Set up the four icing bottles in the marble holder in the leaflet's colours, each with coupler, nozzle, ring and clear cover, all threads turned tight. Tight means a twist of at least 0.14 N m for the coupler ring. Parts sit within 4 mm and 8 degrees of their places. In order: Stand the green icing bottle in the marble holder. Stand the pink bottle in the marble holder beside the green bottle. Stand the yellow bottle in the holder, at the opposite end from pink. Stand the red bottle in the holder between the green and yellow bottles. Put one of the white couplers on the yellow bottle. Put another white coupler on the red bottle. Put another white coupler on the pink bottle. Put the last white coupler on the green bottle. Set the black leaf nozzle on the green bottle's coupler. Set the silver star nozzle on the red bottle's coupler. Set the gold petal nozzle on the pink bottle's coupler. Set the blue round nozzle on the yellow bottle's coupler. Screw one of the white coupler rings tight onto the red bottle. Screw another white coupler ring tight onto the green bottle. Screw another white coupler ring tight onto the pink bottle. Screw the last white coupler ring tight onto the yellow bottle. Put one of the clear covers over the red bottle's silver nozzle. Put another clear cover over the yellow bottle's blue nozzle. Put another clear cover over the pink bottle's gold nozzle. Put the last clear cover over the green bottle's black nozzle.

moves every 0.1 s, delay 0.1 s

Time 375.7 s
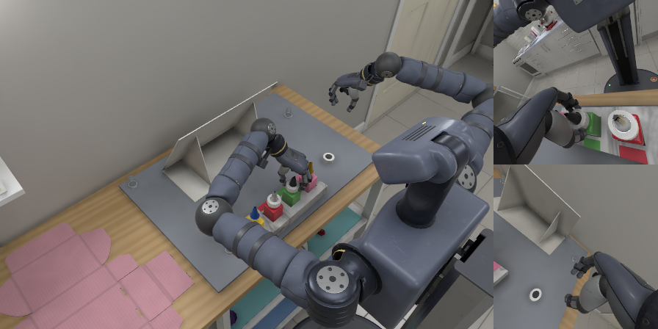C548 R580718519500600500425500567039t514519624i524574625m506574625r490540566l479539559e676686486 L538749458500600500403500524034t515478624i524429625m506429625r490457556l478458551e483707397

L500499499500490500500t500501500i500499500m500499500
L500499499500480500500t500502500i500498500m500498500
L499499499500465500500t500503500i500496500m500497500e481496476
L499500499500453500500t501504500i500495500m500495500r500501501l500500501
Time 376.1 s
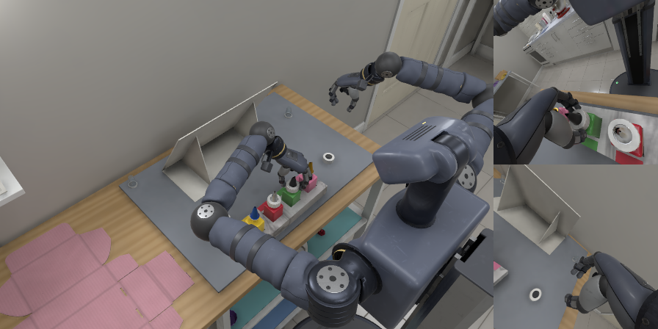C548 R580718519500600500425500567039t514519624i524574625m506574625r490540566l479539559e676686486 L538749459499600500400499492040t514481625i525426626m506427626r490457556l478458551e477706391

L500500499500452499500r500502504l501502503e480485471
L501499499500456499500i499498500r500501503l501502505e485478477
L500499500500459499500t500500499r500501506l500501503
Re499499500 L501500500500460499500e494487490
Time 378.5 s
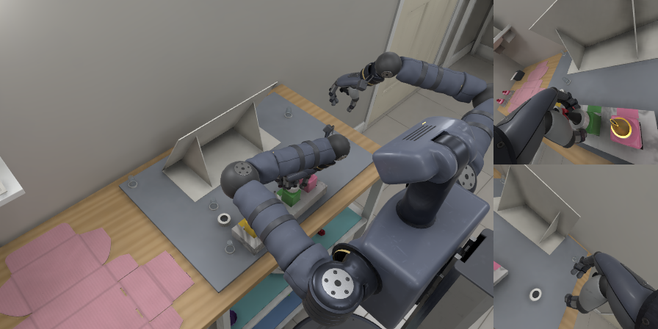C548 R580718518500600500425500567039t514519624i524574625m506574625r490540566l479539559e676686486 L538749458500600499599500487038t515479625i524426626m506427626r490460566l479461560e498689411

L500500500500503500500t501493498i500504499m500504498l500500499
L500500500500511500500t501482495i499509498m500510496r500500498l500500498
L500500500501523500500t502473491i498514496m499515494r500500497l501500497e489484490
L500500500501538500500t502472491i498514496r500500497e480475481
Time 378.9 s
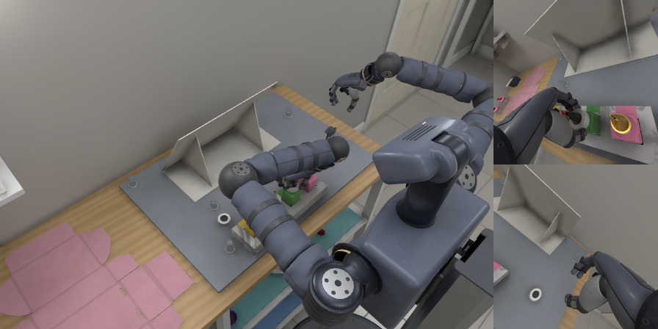C548 R580718519500600500425500567039t514519624i524574625m506574625r490540566l479539559e676686486 L538749459500600499597500475034t515477624i524428625m506429625r490460565l479461558e497689411

L500499499500550499500i499515496r500500497l501500497
L500499499500556499500t501476493i499514497m500512497r500500497
L500499500501557500500t501473492i499515497m501514496r500500497l500500498
L500499500501556500500r500500497l500500498
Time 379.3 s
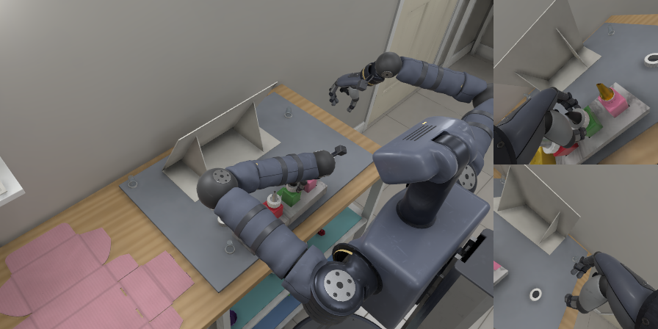C548 R580718518500600500425500567039t514519624i524574625m506574625r490540566l479539559e676685486 L538749458500600499553499415033t516477624i524428625m505429625r490460561l479461555e485682399

L500499500501554499500t501473491l500500498e473501462
L500499500501547499500i498515496r500499498l500499498
L500499500501539499500
L500499500500536499500
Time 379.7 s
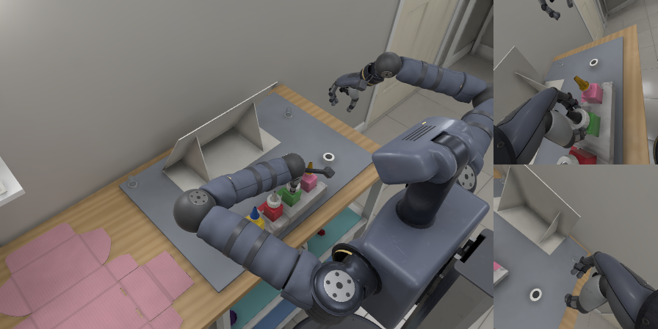C548 R580718518500600500425500567039t514519624i524574625m506574625r490540566l479539559e676686486 L538750458499600499480499402033t515477624i524428625m507429625r491460558l479460552e474682384

L500499501500535499500r499499499l500499499
L499499501501534499500t501479494i499512497m499511496
L500499501501533499500t499478494m499510497r500499499l500499499e495532499
L500499500501536500500t497475493i499514497m500511497r500499499l500499499e499551506
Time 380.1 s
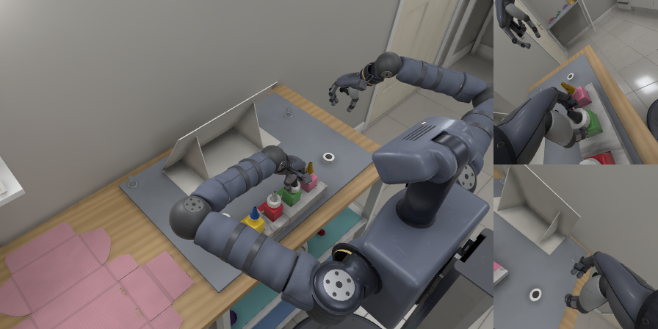C548 R580718519500600500425500567039t514519624i524574625m506574625r490540566l479539559e676686486 L538750458499600499434499425033t519477624i524428625m506430625r490459557l478459552e472685381

L501499499500542500500t496472491i498515496m500512496e508558515
L501500499500545500500r500498499
L501500499500539499500t492473491i499516496m501510496
L502500498500530500500t487474491i500518496m501508497
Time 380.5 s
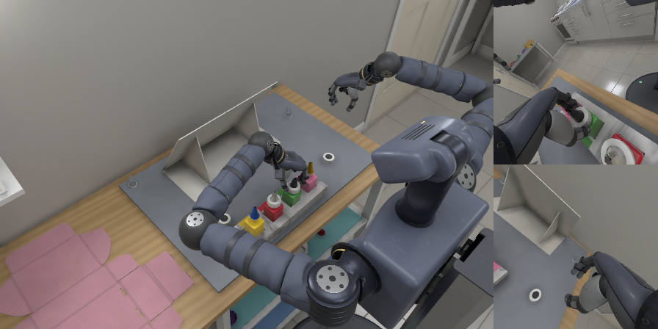C548 R580718519500600500425500567039t514519624i524574625m506574625r490540566l479539559e676685486 L538750459500600500402500480030t527475624i521426626m505435624r490457556l478458551e476706388

L502499496500518500500t483474491m501506497
Lt479474491i501519495m501504498
L502499495500504501500
Lt478474491i502517496m502504498
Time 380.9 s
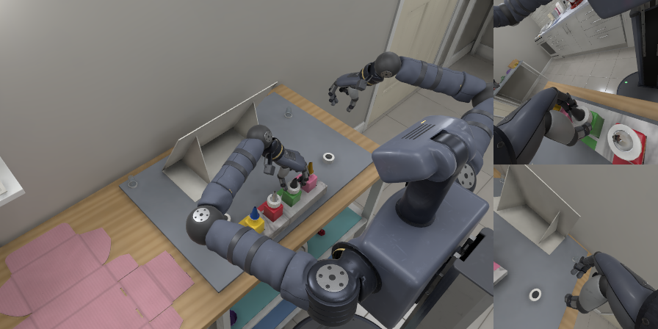C548 R580718519500600500425500567039t514519624i524574625m506574625r490540566l479539559e676685486 L538750460501600500400501493029t529475624i520426626m504436624r490457556l478458551e478707391

R501500498t501496500i500504500m500504500 Lt486479494i501513497m501503498
R500505497500498500500t501493500i500507500m500507500 L502500495499504501500t499493499i501504500m500501500
R500511496500495500500t500494500 Lt510502500i499499500m499499500
R499522494500490500500 Lt512504500i499497500m499496501
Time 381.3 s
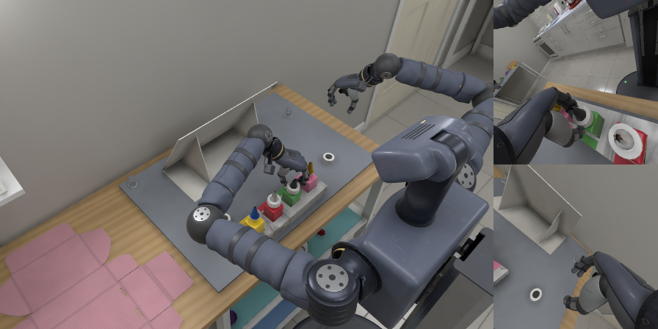C548 R580720519500600500424500565049t515515624i524579625m506579625r490540566l479539559e676686486 L538749460501600501400501495027t514474624i521426626m505437624r490457556l478458551e478707391

R498533492500486500500t500499500 L501500495t512504500i500496500m499495501
R497543492500483500500 L500495497t508503499i500495500m500495500
R496549493500482501500 L500487498t500506500i502495500m501488501r500502504l500501504
R496552493500483501500 L500474500t493506501i502499500m501488501l500501503
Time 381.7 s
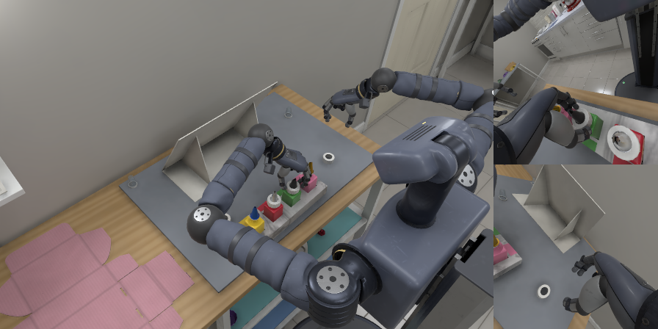C548 R579739515500600500410500543053t515513624i524581625m506581625r490540566l479539559e678691485 L538746458500600500400500497042t527482624i521420626m504428625r490457557l478459552e478705391

R497551492500484500500 L499465500500498500500t491503501i503502500m502493501r500502506l501502505
R497545493500483500500 L497467498500490500500t493500500l500500503
R497538494501483501500 L492474494500482500500t496499500m501501500r500500504l500500503e487480483
R498526496501486501500 L482480488500476500500t497500500r500500502l500500502
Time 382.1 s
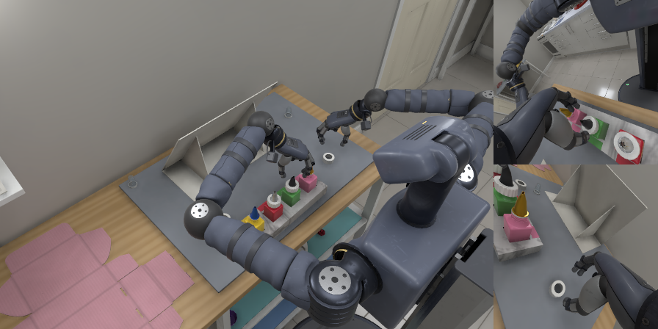C548 R577757513500600500402500522053t515513624i524581625m506581625r490540566l479539559e676693487 L538734458500600500401500486048t517485625i523422626m506421626r490459562l478460556e477700391

R499514498500489500500e494498504 L472484482499474500500r500500502
R499505499500494500500 L465487477500476500500r500500502l500500501
R500501500500498500500 L461491475500478500500l500500501
L460493474500478500500
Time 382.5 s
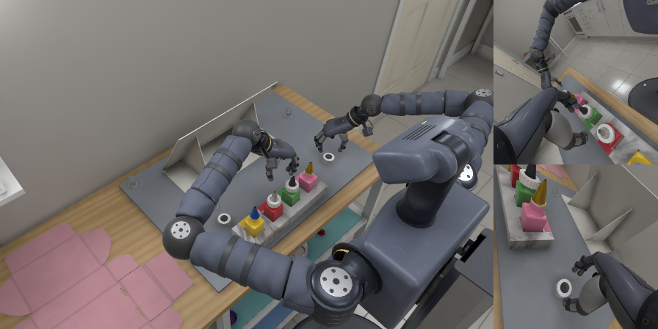C548 R577763512500600500400500508053t515513624i524581625m506581625r490540566l479539559e674693489 L522727448500600500415500448048t515485625i524422626m506422625r490459565l478460558e466693368

L461494474500476500500l501501501
L461495474499475500500
L461495475499474500500e496492451
L460495475500474500500
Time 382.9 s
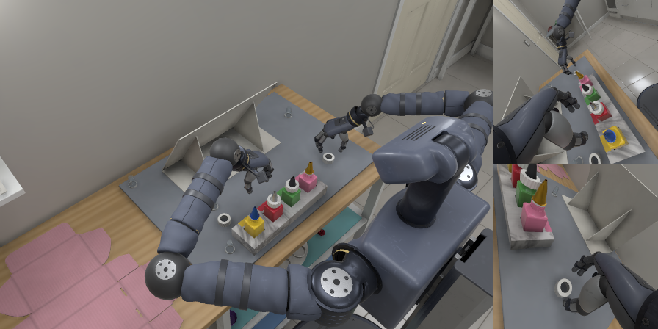C548 R577763512500600500400500509053t515513624i524581625m506581625r490540566l479539559e674693488 L507725438500600500437500423048t515485625i524422626m506422625r490459566l479461559e463693351

L460494475500474500500
L461494474499474500500
L461495474499474500500
L461495475500474501500
